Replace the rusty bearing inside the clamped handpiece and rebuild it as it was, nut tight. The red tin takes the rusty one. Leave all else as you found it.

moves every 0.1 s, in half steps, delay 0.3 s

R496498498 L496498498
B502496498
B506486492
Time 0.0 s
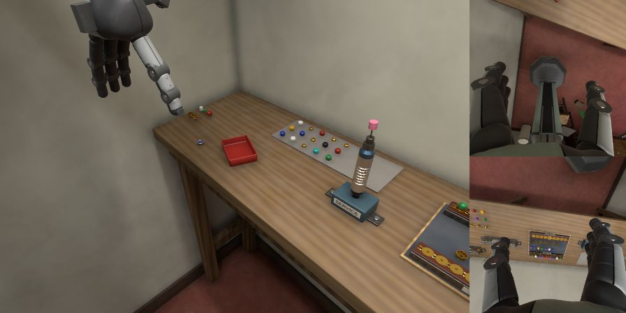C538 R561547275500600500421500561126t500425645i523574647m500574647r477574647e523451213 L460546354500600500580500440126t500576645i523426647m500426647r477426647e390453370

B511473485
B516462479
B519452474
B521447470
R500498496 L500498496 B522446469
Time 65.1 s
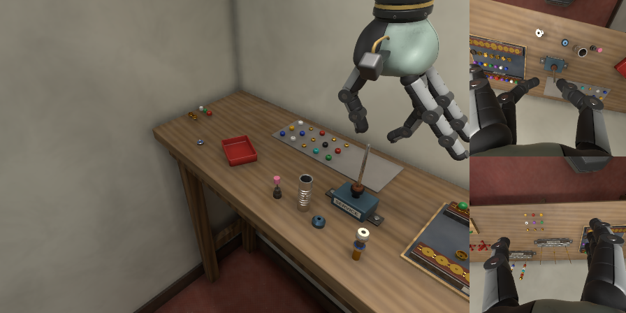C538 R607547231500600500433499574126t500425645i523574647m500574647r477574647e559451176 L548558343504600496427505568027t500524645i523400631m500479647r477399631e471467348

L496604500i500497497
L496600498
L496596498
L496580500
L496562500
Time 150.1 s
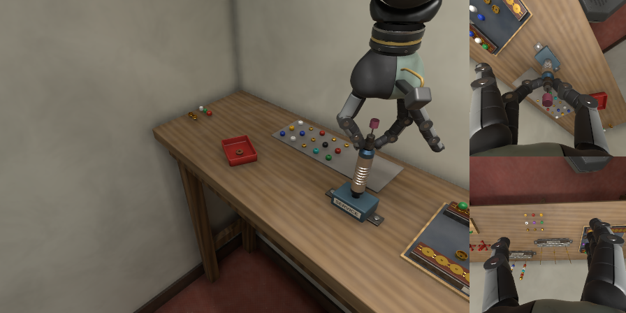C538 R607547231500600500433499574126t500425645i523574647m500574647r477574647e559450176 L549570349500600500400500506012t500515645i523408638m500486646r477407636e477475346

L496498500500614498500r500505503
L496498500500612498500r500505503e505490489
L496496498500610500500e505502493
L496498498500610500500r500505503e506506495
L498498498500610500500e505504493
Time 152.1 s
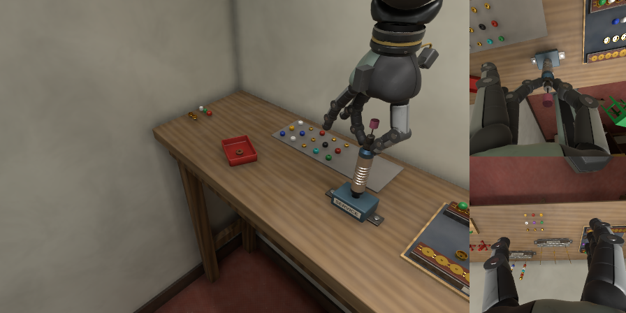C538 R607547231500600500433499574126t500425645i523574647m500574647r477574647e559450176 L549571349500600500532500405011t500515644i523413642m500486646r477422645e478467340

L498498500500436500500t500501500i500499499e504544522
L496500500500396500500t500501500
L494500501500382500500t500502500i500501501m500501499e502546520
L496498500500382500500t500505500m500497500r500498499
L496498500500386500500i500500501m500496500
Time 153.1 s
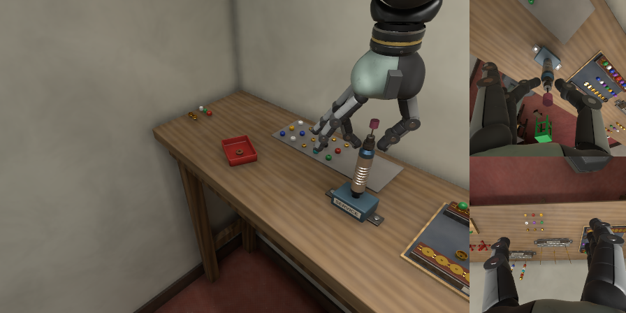C538 R607547231500600501433499574126t500425645i523574647m500574647r477574647e559450176 L549570349500600500599500486022t500521645i523415642m500481646r477421644e477478347

L496498498500388500500i500494495r500490492e507504493
L496498498500388500500i500496496r500493494e505502493
L496500500500388500500i500496496e504504496
L496498500500388500500i500496496e507504493
L496498500500386500500e505500493
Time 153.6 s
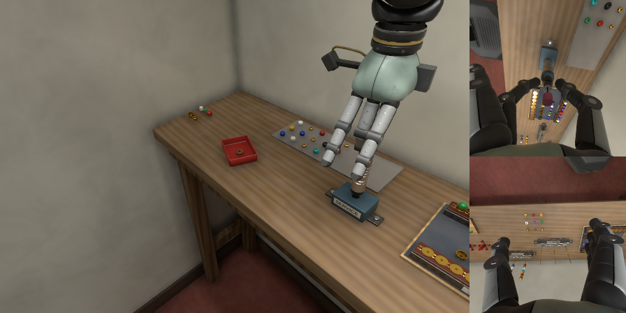C538 R607547231500600500433499574126t500425645i523574647m500574647r477574647e560450176 L549570349500600500560500580024t500522645i523402633m500480646r477401632e477480347

L496498498500388500500r500499499e504504496
L496498498500388500500e504502496
L496498500500388500500e504502496
L496498500500388500500i500496497e504502496
L496500500500386500500e504504496
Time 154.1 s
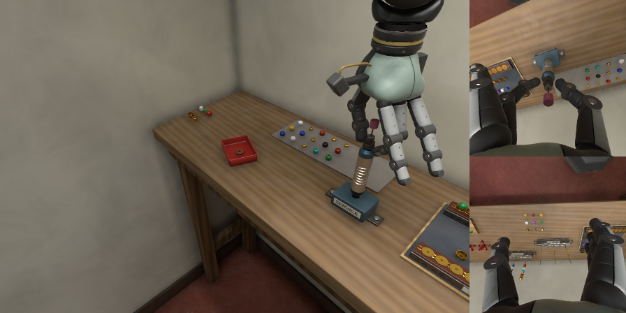C538 R607547231500600500433499574126t500425645i523574647m500574647r477574647e559450176 L549571349500600500460500592024t500522645i523403634m500480646r477398630e477480347

L496498500500388500500e504504496
L496498498500388500500i500496496e504504496
L496498498500386500500e502504498
L496498498500388500500i500496497e502504498
L496498500500388500500t500497500m500503500
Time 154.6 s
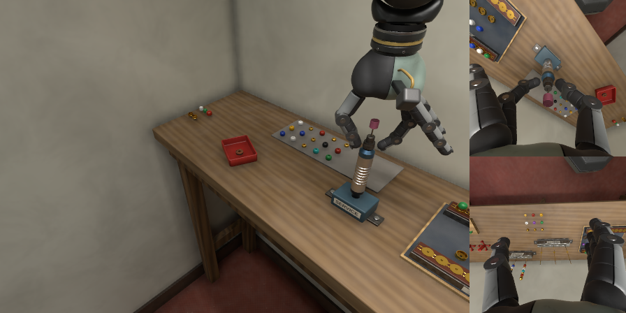C538 R607547231500600500433499574126t500425645i523574647m500574647r477574647e559450176 L549571349500600500400500509024t500522645i523401632m500480646r477398629e477480347

L496500500500384500500t500495500i500497497m500504500
L496500500500406500500m500504500e504518500
L496498500500450500500t500495500m500504500
Lt500495500m500504500
Lt500501500m500505500
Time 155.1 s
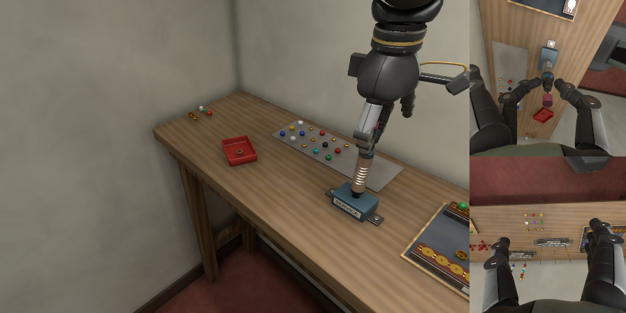C538 R607547231500600500433499574126t500425645i523574647m500574647r477574647e559450176 L549571349500600500443500418019t500519645i523398630m500482646r477398629e477483348

Lt500498499m500503499
L498498500500522498500t500494497i500503503m500509496r500503503e503490494
L496498498500568498500t500490496i500506505m500513494r500506505e503474490
L494498499500606500500t500490496m500513494r500506505
L496498500500616500500i500506505r500506505
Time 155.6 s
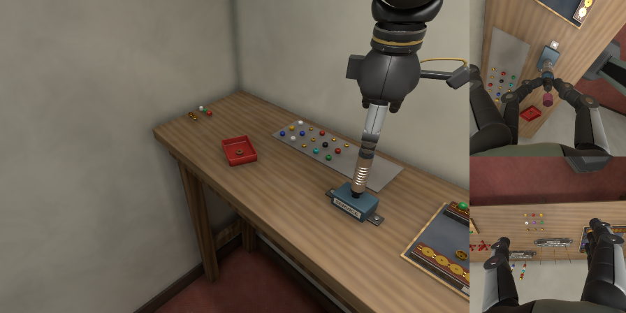C538 R607547231500600500433499574126t500425645i523574647m500574647r477574647e560450176 L549570349500600500454500411015t500518645i523398629m500485647r477398629e477483348

L496496500500618500500i500506505m500513495r500506505
L496496500500616498500t500491497i500507505r500507505
L496496500500614498500i500507505r500507505
L496496500500614500500e504472481
L496498500502616500500i500505503r500506503
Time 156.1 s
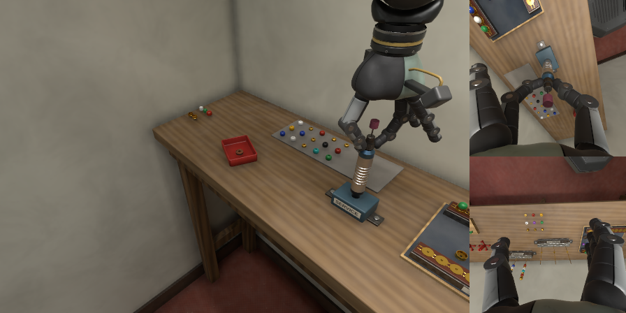C538 R607547231500600501433499574126t500425645i523574647m500574647r477574647e559450176 L549571349500600500400500491011t500516644i523406636m500487646r477406636e477477346

L496498500502620500500
L498496500500618500500
L496496500500614500500i500503501r500505503e507476475
L496496500500612500500i500503501r500506503e506484481
L496496500500612500500i500503502e505496489
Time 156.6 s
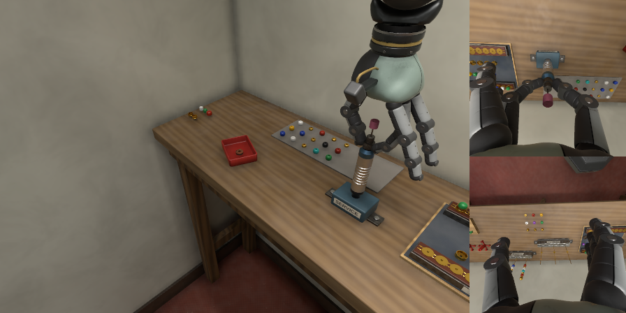C538 R607547231500600500433499574126t500425645i523574647m500574647r477574647e559450176 L549571349500600500448500585011t500516645i523414642m500486646r477415642e478469342

L498498500500612498500i500505502r500503501e504504498
L498498498500612498500i500504502r500502501e504504498
L498496498500612500500i500502501e506506497
L498496498500612500500i500502501e506504495
L498498498500612500500e505502493
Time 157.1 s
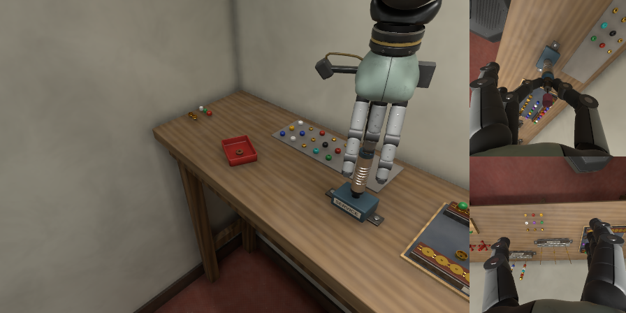C538 R607547231500600500433499574126t500425645i523574647m500574647r477574647e559450176 L549571349500600500540500592011t500515645i523418644m500486646r477421645e478465339

L496496498500612500500e504502496
L496496498500614500500e504506498
L496498498500614498500e506506497
L496496498500612498500e504504498
L496496498500612500500e502504498
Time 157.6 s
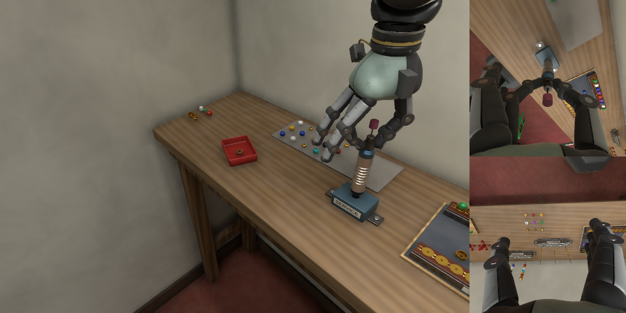C538 R607547231500600500433499574126t500425645i523574647m500574647r477574647e559450176 L549571349500600500600500500011t500516645i523422645m500486646r477422645e478465339

L496496498500614500500e504506498
L496496498500612500500e504504498
L496496498500610498500
L496496498500588498500t500496498m500507497e505496489
L496496498500542500500t500501500m500501500
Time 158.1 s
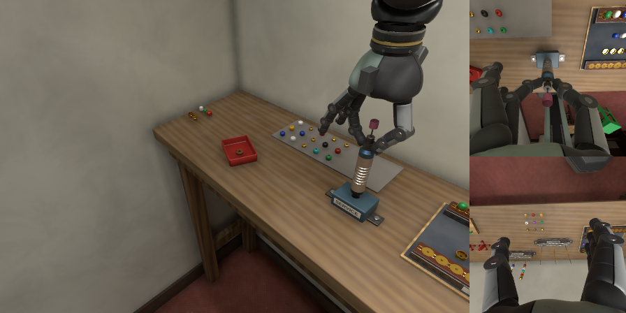C538 R607547231500600500433499574126t500425645i523574647m500574647r477574647e559450176 L549571349500600500548500412011t500515645i523422645m500486646r477422645e478465339

L496498500500484500500m500499500e502526516
L498498500500426498500t500501500e498554538
L496498500500392500500t500501500m500500499
L494500501500382502500t500502500
L496498500500382500500t500505500m500497499
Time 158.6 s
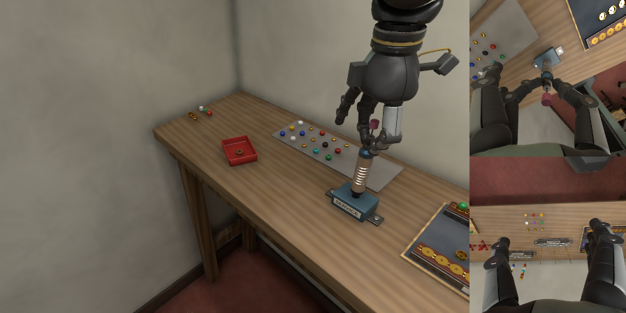C538 R607547231500600501433499574126t500425645i523574647m500574647r477574647e559450176 L550570349501600500515500401015t500516645i523422645m500484647r477422645e478465339

L496498498500386500500
L496498500500386500500m500497500
L496500500500384500500i500490495r500490495
L496500500500384500500i500486492r500486492
L496500498500386500500t500501500i500486492m500499501r500483489e506514497
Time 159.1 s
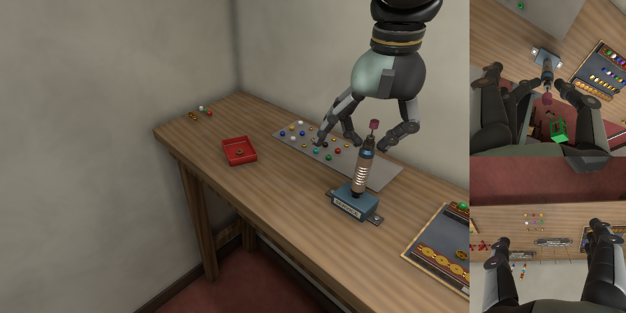C538 R607547231500600501433499574126t500425645i523574647m500574647r477574647e559450176 L549570349500600500591500457020t500520645i523422645m500482646r477422645e477476346

L496498500500388500500i500487491r500485489e505500493
L496496498500388500500i500488491r500489491e505500493
L496498498500388500500r500493495e506506495
L496500500500388500500i500494495r500496497e506508495
L496500502498390500500e505502493
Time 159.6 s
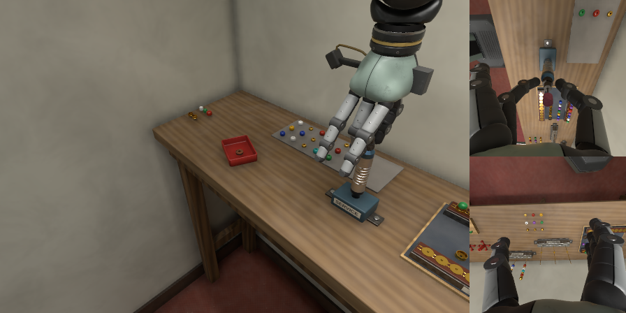C538 R607547231500600500433499574126t500425645i523574647m500574647r477574647e559450176 L549571349500600500573500568024t500522645i523405636m500480647r477404634e477480347

L496498500498388500500e503496494
L498496498500388500500r500498498e505500493
L496498498500386500500e506504495
L496498498500388500500e504502496
L496498500500388500500e506506495
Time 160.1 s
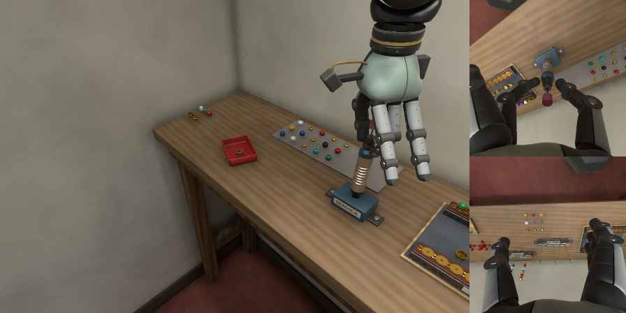C538 R607547231500600500433499574126t500425645i523574647m500574647r477574647e559450176 L549571349500600500476500597025t500522645i523398630m500479647r477401632e477480347

L496498500500388500500e506506495
L496500500500390500500r500497497e504504496
L496500500500388500500e504504496
L496498498500388500500e504502496
L496496498500388500500m500501500r500498498
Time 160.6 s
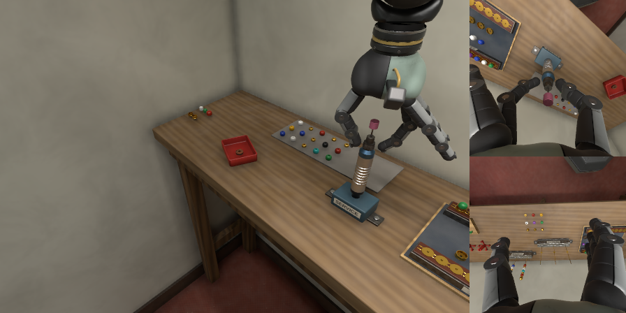C538 R607547231500600500433499574126t500425645i523574647m500574647r477574647e560450176 L549570349500600500403500526025t500522645i523398630m500479647r477400631e477480347

L496498498500388500500t500496500m500504500e504510498
L496500500500388498500t500495500m500505500
L496498500500414498500m500506500e504512500
L496498500500458500500t500495500m500506500
Lt500495500m500506500
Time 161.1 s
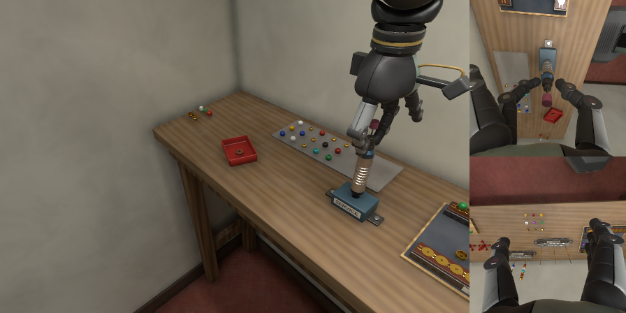C538 R607547231500600500433499574126t500425645i523574647m500574647r477574647e559450176 L549571349500600500430500428022t500521645i523398630m500481647r477400632e477481348

L496498498t500499500m500503499
Lt500496498i500501501m500509496r500498499
L496500500500528500500t500492496i500505504m500514493r500502502
L496500500500574500500t500491496i500506505m500516493r500506504
L496498498500606500500t500490496i500506505r500506505
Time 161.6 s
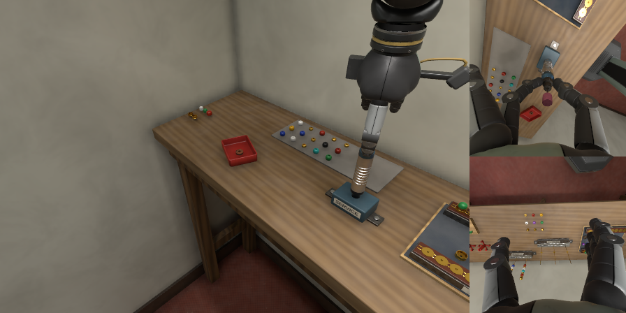C538 R607547231500600500433499574126t500425645i523574647m500574647r477574647e559450176 L549570349500600500454500411014t500517645i523398630m500485648r477400632e477482348

L496496498500618500500i500506505r500506505e504472485
L496498498500620500500i500506505r500507505
L496496500500618500500i500507505r500506504
L496496500500618500500e506474481
L496498500500618500500r500504502
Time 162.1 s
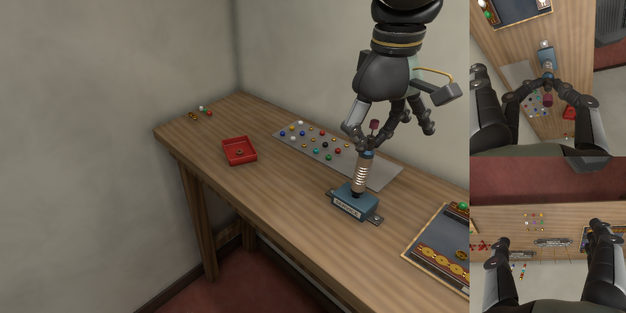C538 R607547231500600500433499574126t500425645i523574647m500574647r477574647e559450176 L549571349500600500404500473011t500516644i523405636m500487646r477406637e477478347

L496498500500618500500i500503502r500504502
L496498500500620500500i500503502r500505503e505472477
L496496500500616498500r500505503
L496498500500614500500
L496498500500614500500
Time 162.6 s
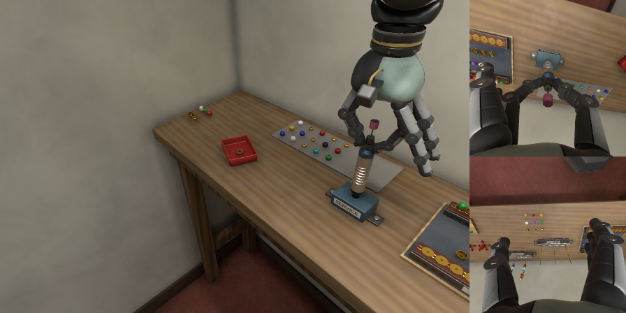C538 R607547231500600500433499574126t500425645i523574647m500574647r477574647e559450176 L549571349500600500426500567011t500516644i523411640m500487646r477414641e478471343

L496496500500610500500e503496492
L496498500500612500500e504508500
L496498500500612500500e504506498
L496498498500614498500e504504498
L496498498500612498500e504506500
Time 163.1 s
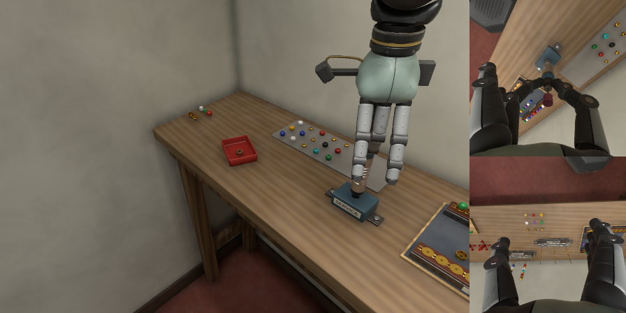C538 R607547231500600501433499574126t500425645i523574647m500574647r477574647e559450176 L549571349500600500525500597011t500516644i523414642m500487646r477418644e478465339

L496496498500612500500e506508497
L496498498500614500500e506506495
L498498498500614500500e506506495
L496496498500612498500e506504497
L496498498500612498500e504504498
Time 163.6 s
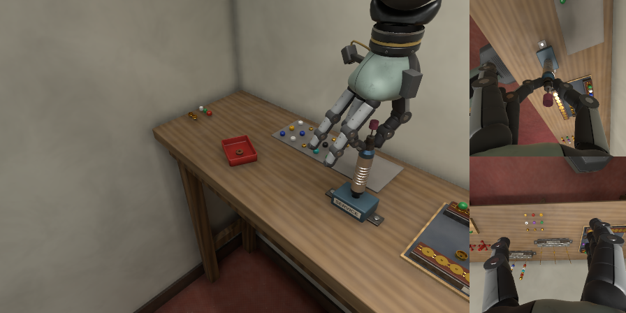C538 R607547231500600500433499574126t500425645i523574647m500574647r477574647e559450176 L549571349500600500599500515011t500516644i523414642m500487646r477418644e478465339

L496498498500612500500e506504495
L496498498500614500500e506504495
L496498498500614498500e506502495
L496498498500612498500t500492497m500513495
L496498498500578500500t500496499m500506498
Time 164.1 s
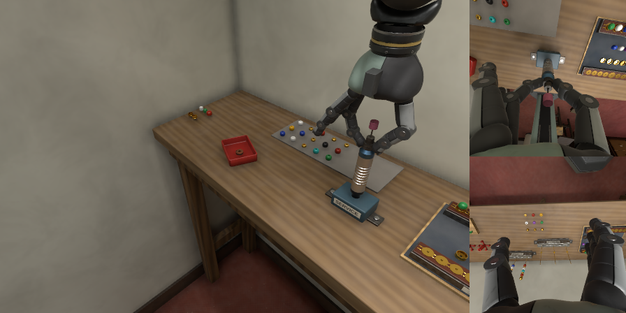C538 R607547231500600500433499574126t500425645i523574647m500574647r477574647e559450176 L549571349500600500569500428011t500516644i523414642m500487646r477418644e478465339

L496496498500532500500t500501500m500501500e506506497
L498498498500472500500m500499500e499534524
L498500498500416498500t500501500e497564545
L496500500500388500500t500502500m500501499e498568538
L492500503498380502500t500503500m500501499
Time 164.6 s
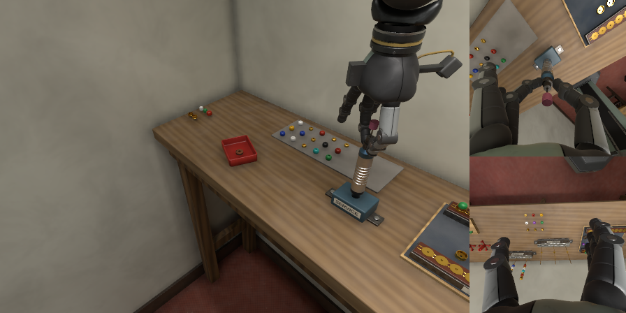C538 R607547231500600501433499574126t500425645i523574647m500574647r477574647e559450176 L549571349500600500501500400014t500516645i523414642m500485647r477418644e479463337

L494498501500382500500t500504500m500498499
L496498498500386500500t500503500
L496498498500388500500e506524501
L498498500500384500500i500493495m500498500r500491494
L496498500500384500500t500501500i500488492m500498500r500488492e508516497
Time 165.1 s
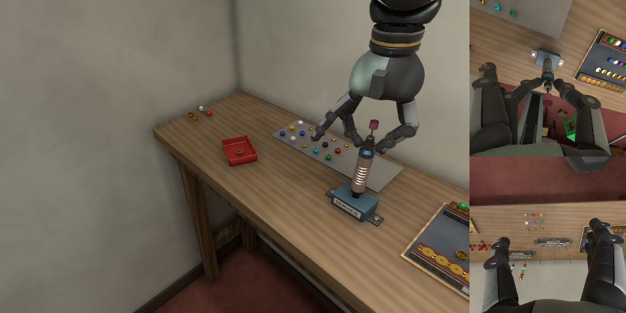C538 R607547231500600500433499574126t500425645i523574647m500574647r477574647e559450176 L549571349500600500587500450019t500520645i523414642m500483646r477418644e477476346

L496500500500386500500t500501500i500488491r500487492
L496498500500386500500i500491493r500487491e506506495
L496500500498388500500i500493494r500490492e505500493
L496496500500390500500t500501500e505502493
L496498498500386500500e507504493
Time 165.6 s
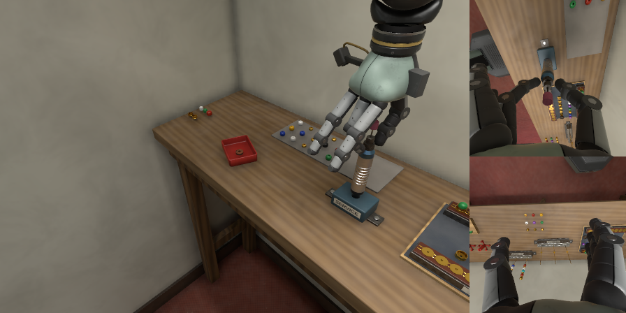C538 R607547231500600500433499574126t500425645i523574647m500574647r477574647e559450176 L549571349500600500584500554023t500521645i523403634m500480646r477406636e477481348

L496498498500388500500r500496496e506506495
L496498500500388500500r500496496e504502496
L496500500498388500500e505500493
L496498500500388500500e504504496
L496498500500390500500e506504495
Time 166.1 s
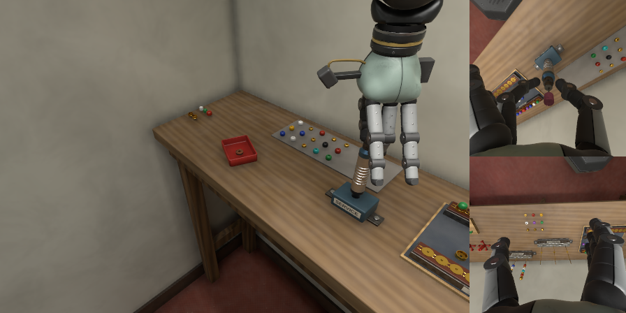C538 R607547231500600501433499574126t500425645i523574647m500574647r477574647e559450176 L549571349500600500505500600024t500522645i523398629m500480646r477401633e477481348

L496498500500388500500e504502496
L496498500500388500500e505502493
L496498498500388500500e504504496
L496498498500388500500e504500496
L496500498500386500500e504502496
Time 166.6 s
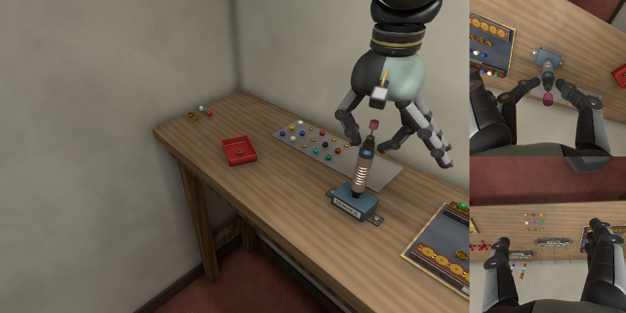C538 R607547231500600500433499574126t500425645i523574647m500574647r477574647e559450176 L549571349500600500410500544024t500522645i523398629m500480646r477401633e477480347

L496500500500388500500t500499500e504504496
L496498500500386500500t500496500m500504500
L496496500500386500500
L496500498500422498500t500496500
L496500500500468498500t500496500m500504500
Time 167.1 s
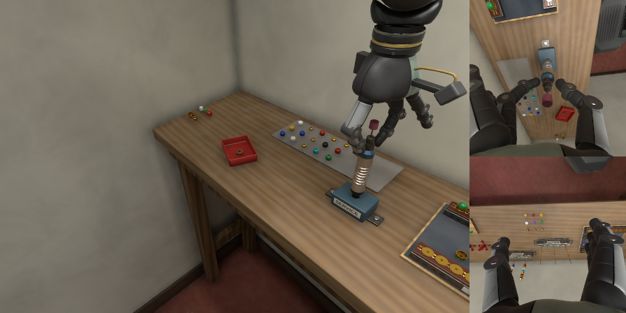C538 R607547231500600500433499574126t500425645i523574647m500574647r477574647e559450176 L549571349500600500418500443024t500522645i523398629m500480646r477401633e477480347

Lt500496500m500504500
Lt500496500m500504500
L496498498500504500500t500498499m500503499r500496497
L498498498500536500500t500492497i500503503m500512495r500498498e508478485
L496498500500578500500t500486494i500506505m500523489r500501501
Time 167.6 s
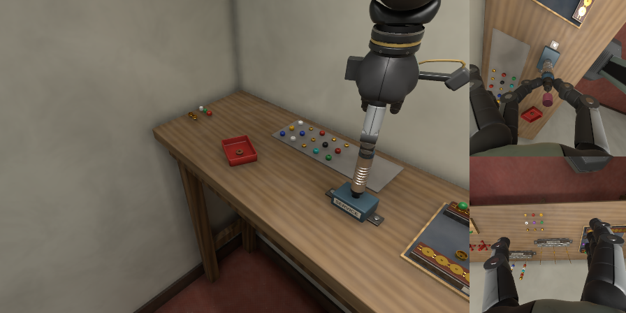C538 R607547231500600500433499574126t500425645i523574647m500574647r477574647e559450176 L549571349500600500452500412015t500517645i523398629m500484647r477401633e477484349

L496496500500602500500t500481491m500529485r500506505e506468483
L496498498500606500500i500506505m500527486r500506505
L496496498500606500500t500481491i500506505m500527486r500507505
L496496500500606500500i500507505r500506505
L496496500500606500500i500506505r500506504
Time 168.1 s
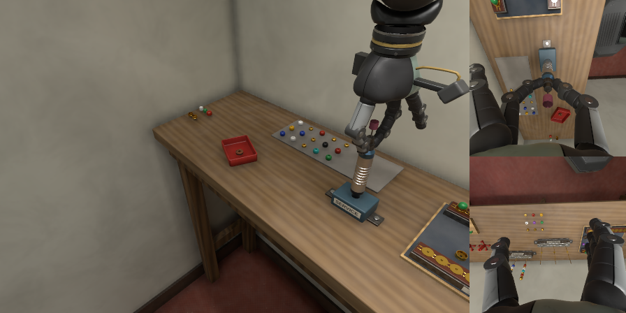C538 R607547231500600500433499574126t500425645i523574647m500574647r477574647e559450176 L549571349500600500411500454010t500515644i523403634m500487646r477402634e477478347

L496496500500608498500r500507504
L496496500500606498500i500504502r500505503e503494494
L496496500500606500500i500502501r500505503e505502493
L496496500500606500500r500505503e507502491
L496496500500606500500e505502493
